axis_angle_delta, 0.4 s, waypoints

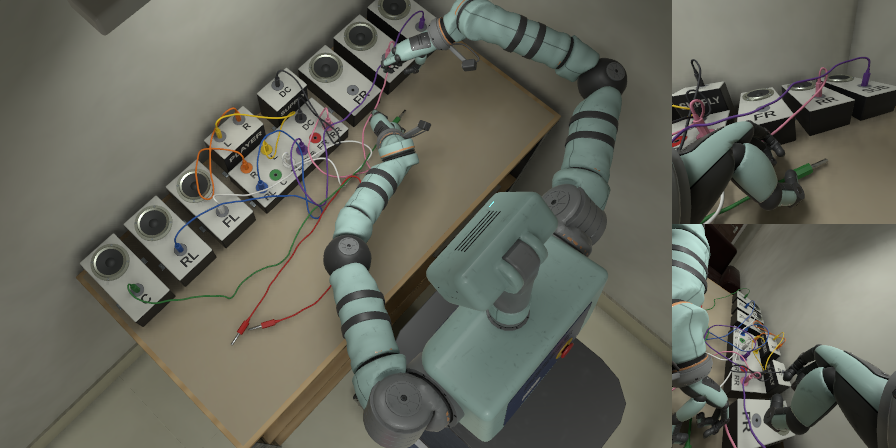R 563 -298 231, 16 20 -97, 61 75 26, 12, tips 14 22 91, 14 57 91, 6 37 62. L 552 -292 33, 4 -61 -79, -100 -6 0, 12, tips 15 -22 91, 15 -57 91, 5 -37 62. Base. Camera 132 350 1421, 23 -24 -94, -73 -68 0

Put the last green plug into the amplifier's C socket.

right position: 0.0 0.0 0.0; gripper: 1.3; thumb: 0.0 0.0 0.0; index: 0.0 0.1 0.0; middle: 0.0 0.0 0.0
left position: 0.1 -0.8 -0.8; rotation: -0.20 -0.57 0.80 0.4; gripper: 1.2; thumb: 0.0 0.1 0.0; index: 0.0 0.0 0.0; middle: 0.0 0.0 -0.1
base: 0.0 0.0 0.0
